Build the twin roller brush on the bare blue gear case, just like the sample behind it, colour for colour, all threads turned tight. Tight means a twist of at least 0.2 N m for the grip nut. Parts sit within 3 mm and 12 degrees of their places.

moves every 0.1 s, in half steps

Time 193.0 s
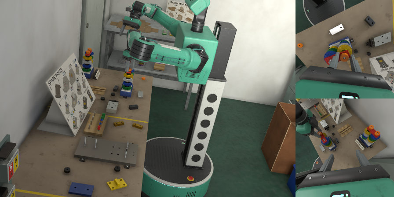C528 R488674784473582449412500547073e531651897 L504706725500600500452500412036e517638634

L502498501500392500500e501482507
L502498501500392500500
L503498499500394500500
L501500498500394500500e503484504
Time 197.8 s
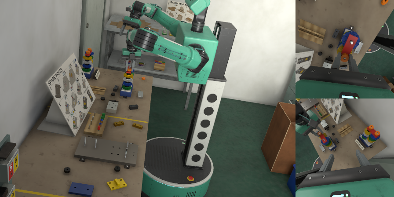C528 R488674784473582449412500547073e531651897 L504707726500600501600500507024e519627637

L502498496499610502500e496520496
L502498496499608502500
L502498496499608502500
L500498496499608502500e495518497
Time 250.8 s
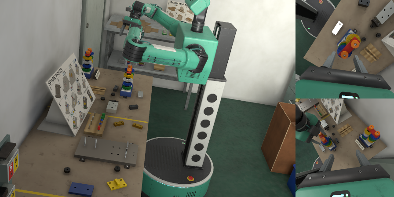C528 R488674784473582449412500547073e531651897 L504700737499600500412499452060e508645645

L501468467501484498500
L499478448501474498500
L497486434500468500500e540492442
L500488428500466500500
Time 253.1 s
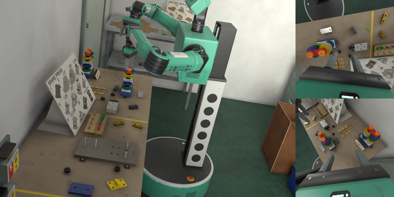C528 R488674783473582450412500547073e531651897 L503692702499600500465500406037e535643614

L505504554500476500500
L505506565500470500500
L505506570500470500500e448482555
L506504572502470501500e451480558
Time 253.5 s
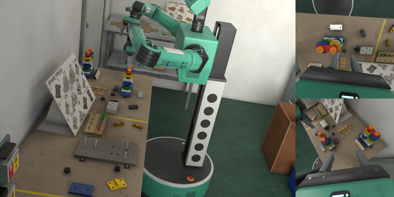C528 R488674784473582449412500547073e531652897 L503694716500600499486499401036e525640624

L506504572502468501500e452484561
L505504572500468500500e453484564
L505506570502468501500
L505506567502470501500
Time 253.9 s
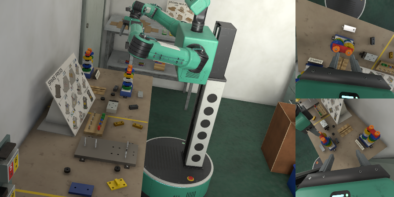C528 R488674784473582449412500547073e531651897 L504695731500600500511500401036e515636637

L505504554502476501500
L505502536500476500500
L503502517500446500500e493488519
L502502505502412501500e504478506
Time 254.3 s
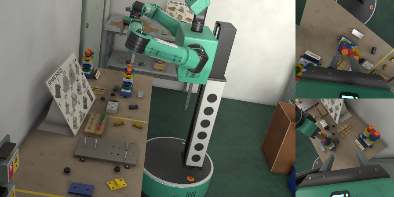C528 R488674784473582449412500547073e531651897 L504696739500600499543500410036e510634646

L503502499502398501500
L504502497502394501500
L503502499502392501500e507476504
L501502498500392500500
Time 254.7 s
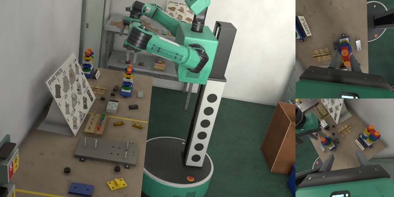C528 R488674784473582449412500547073e531651897 L504697739500600500595500469036e512629647

L501500498500394500500
L501502498502394501500e510474507
L501502498502392501500
L503500499500392500500
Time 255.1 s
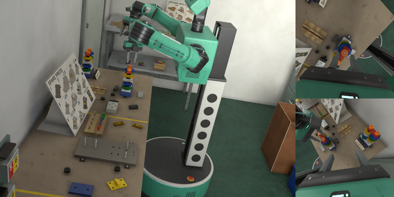C528 R488674784473582449412500547073e531651897 L504698739500600500588500548036e514623648

L501502498500394500500e509472509
L501502498500394500500
L503502499500394500500
L504502497502394501500e513468513
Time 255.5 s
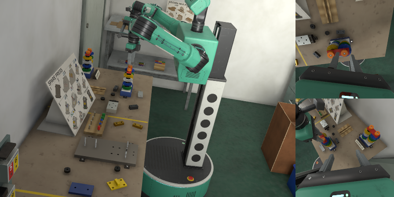C528 R488674784473582449412500547073e531651897 L504699739500600500526500597036e516617650

L502502496502392501500
L501502498500392500500
L503502499500392500500
L503502499500394500500e516462521
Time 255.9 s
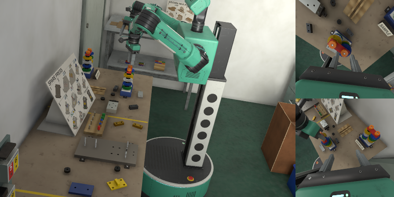C528 R488674784473582449412500547073e531651897 L504700738500600500447500585036e519609653

L504500497500394500500
L504502497500400500500
L503514499500438500500
L501524498
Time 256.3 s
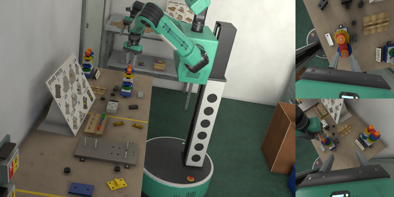C528 R488674784473582449412500547073e531651897 L504702738500600500409500542036e522602658

L501528498
L501526498
L504516497
hold
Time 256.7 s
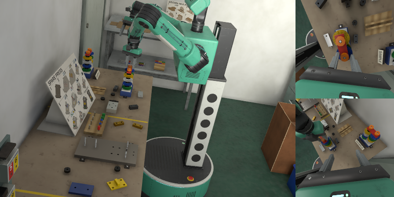C528 R488674784473582449412500547073e531651897 L504707738500600500409500542036e520604660

L503498499
hold
L501498498500500500464
hold
hold
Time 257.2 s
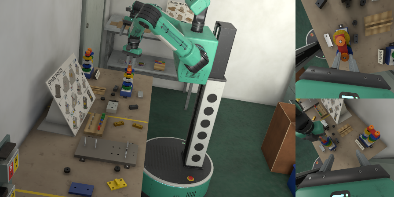C528 R488674784473582449412500547073e531651897 L504707738500600500409500542025e520604660

hold
L501498498500506500500
L501498498500546500500
L501498498500588500500
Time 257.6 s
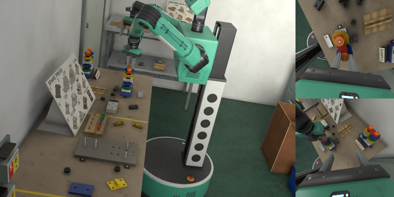C528 R488674784473582449412500547073e531651897 L504707738500600500416500554025e519606659

L501498498500608500500e483538480
L500500500502612501500
L502500501502614501500
L502500501500612500500e483536485
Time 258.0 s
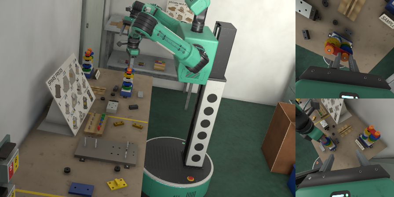C528 R488674784473582449412500547073e531652897 L504706738500600500481500598025e516614654

L500500500499612502500
L503500499499614502500
L504500500500614500500e487534489
L503500499500612500500
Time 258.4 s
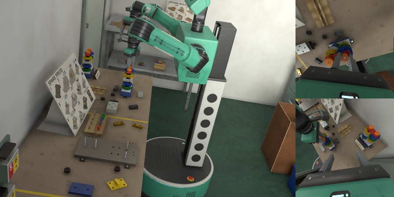C528 R488674784473582449412500547073e531651897 L504706738500600500560500580026e513620651

L503500499500612500500
L503502499500612500500e490530493
L503502499500612500500
L504502497499604502500
